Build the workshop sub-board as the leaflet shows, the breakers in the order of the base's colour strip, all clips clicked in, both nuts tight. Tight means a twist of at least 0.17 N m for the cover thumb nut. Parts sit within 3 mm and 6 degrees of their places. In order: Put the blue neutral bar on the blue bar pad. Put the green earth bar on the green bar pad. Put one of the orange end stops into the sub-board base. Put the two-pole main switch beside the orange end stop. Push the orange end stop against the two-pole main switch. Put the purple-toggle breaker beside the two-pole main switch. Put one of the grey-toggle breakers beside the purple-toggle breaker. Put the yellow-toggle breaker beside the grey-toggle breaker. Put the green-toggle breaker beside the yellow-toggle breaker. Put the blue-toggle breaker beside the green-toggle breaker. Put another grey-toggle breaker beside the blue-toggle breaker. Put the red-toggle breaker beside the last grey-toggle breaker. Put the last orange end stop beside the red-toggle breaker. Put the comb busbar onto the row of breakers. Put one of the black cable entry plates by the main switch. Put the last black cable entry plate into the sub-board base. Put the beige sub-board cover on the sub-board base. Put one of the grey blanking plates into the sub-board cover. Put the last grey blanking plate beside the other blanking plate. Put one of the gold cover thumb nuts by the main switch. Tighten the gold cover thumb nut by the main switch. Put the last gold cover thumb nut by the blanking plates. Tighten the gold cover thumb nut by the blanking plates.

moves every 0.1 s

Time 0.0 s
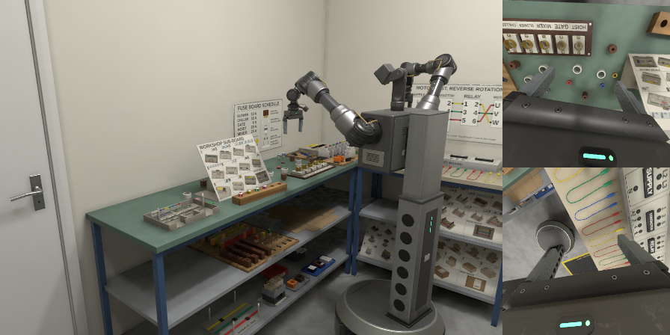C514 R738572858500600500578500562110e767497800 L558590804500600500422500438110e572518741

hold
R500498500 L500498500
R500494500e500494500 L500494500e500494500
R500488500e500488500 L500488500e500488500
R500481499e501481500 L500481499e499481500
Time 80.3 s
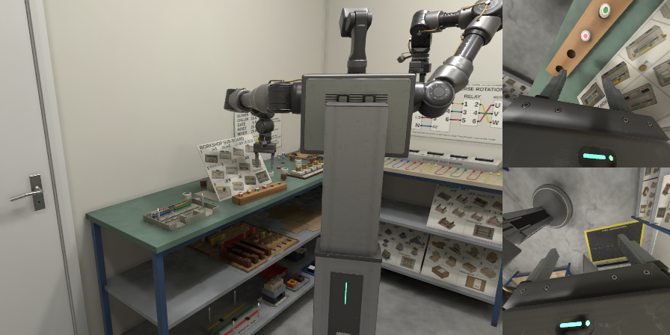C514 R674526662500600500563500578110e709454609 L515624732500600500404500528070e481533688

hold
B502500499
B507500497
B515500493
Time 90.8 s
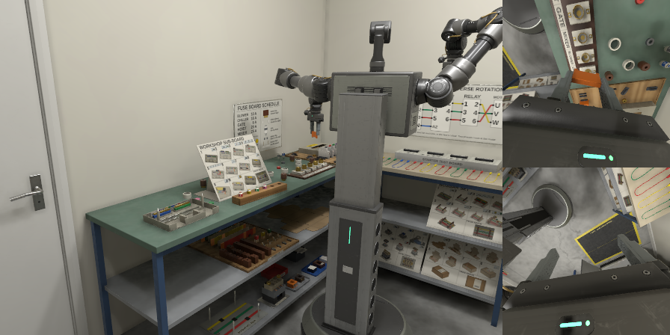C514 R743526730500600500586500551110e759454670 L594599840500600500452500588048e546512815

B453499515
B447499516
B443499517
B438499520
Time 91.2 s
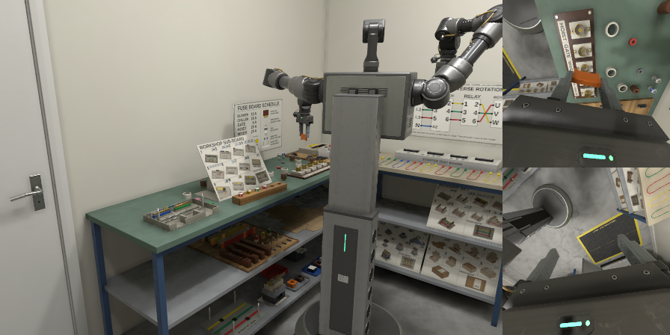C514 R729526717500600499583501555110e748454658 L575600820500600500448500585048e528512793

B434499521
B430499522
R499499499 L499499499 B427498524
B425498525
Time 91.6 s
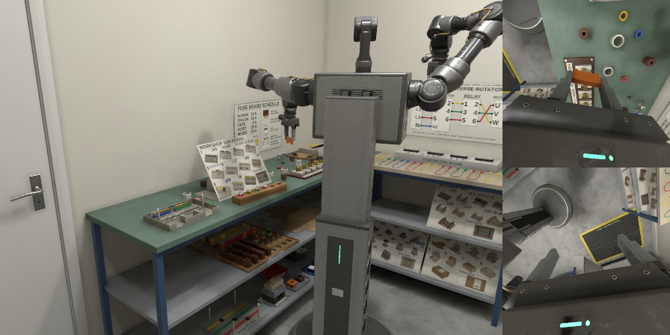C514 R710526699500600500579500561110e734454641 L549599791500600500442500582048e506512761

B424498524
B423498522
B424498523
B425498523
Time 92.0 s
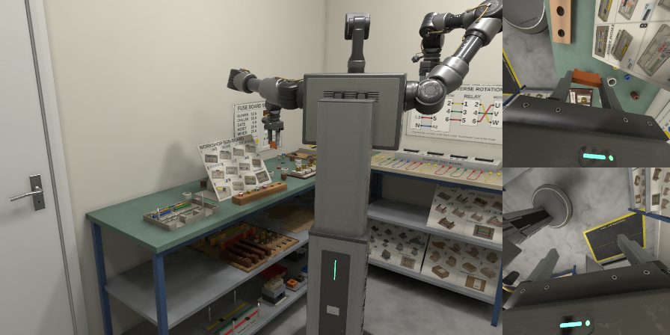C514 R694526680500600500576500566110e720454622 L528599762501600500438500578048e483512725

B426498523
B429498522
B431499521
B434499520
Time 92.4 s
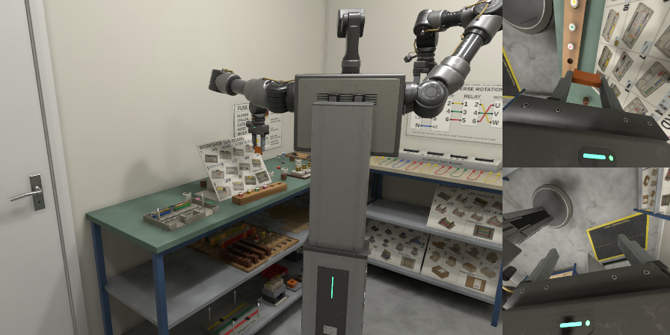C514 R676526656500600500571500571110e708454602 L505599726501600501432500574048e465512690

B439499519
B443499519
R501501500 B449499516
B454499515
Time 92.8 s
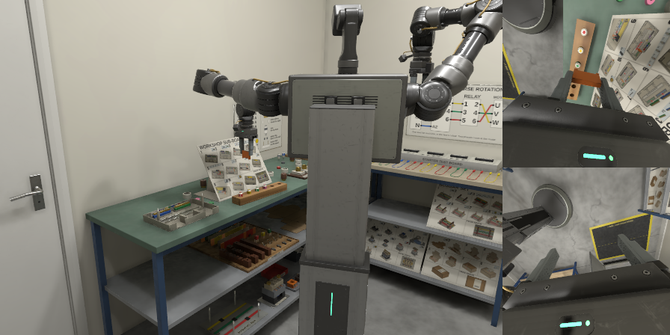C514 R665526638500600500567500574110e699454586 L491599699501600501428500570048e452512661

B461499512
B468499510
B475500507
B481500505
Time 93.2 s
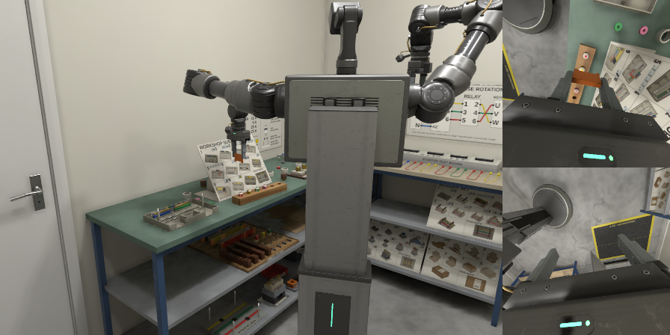C514 R660526628500600500565500576110e695455576 L483599685501600501427500568048e445512643

B488500503
hold
hold
L501501502
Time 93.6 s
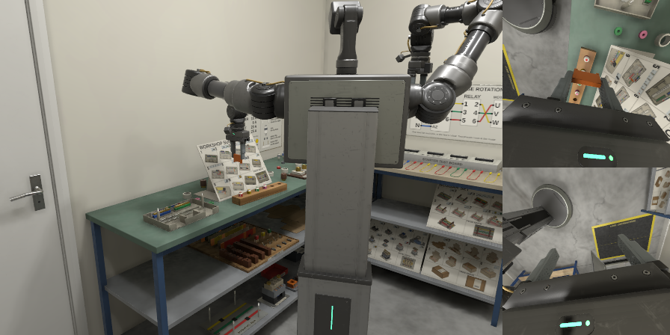C514 R659526627500600500565500576110e694454574 L483599683500600501426500568048e444512640

hold
hold
hold
hold
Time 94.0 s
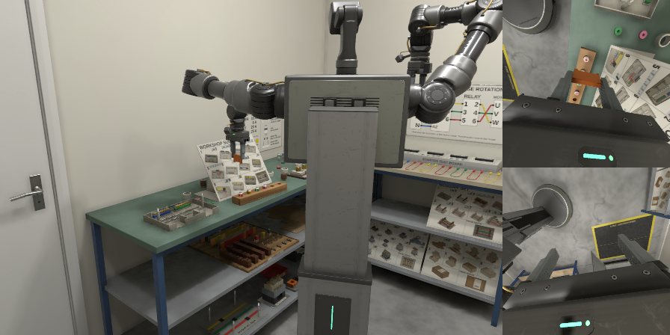C514 R659526627500600500564500576110e694455574 L483599683500600500426500567048e444512640

hold
hold
L499501500
L493504495
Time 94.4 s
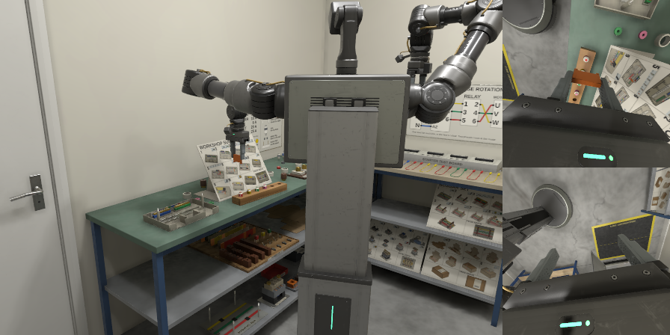C514 R659526628500600500564500576110e694455574 L482600683500600500426500568048e444512640

L485509488
L472516479500499500500
L462521473
L457525469
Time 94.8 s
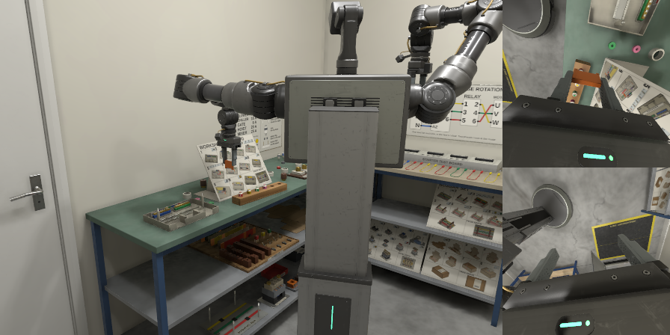C514 R659526627500600500564500576110e694455574 L471606675500600500426500567048e436516632

L457525468500499500500
L456524467
L456521467500499501500
L455518466
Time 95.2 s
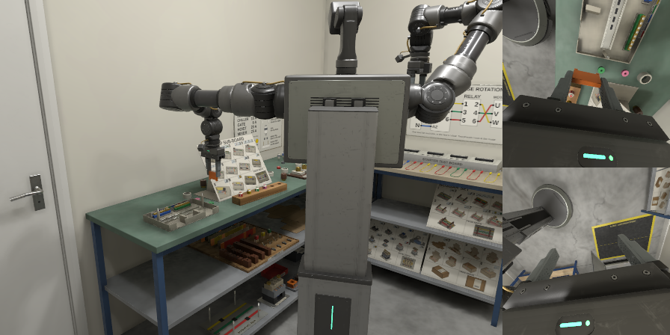C514 R659526627500600500564500576110e694455574 L454615662500600500425500566048e426523615

L454514466
L454510465500499500500
L453507465
Re500500500 L453504464e490504455
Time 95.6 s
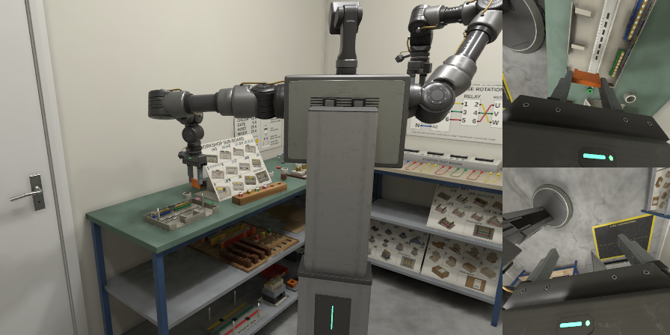C514 R659526627500600500564500576110e694455574 L435619648500600500424500565048e419529596

L454501464e492496459
L453499464e494491462
L454499465e496494464
L456500467e498497468
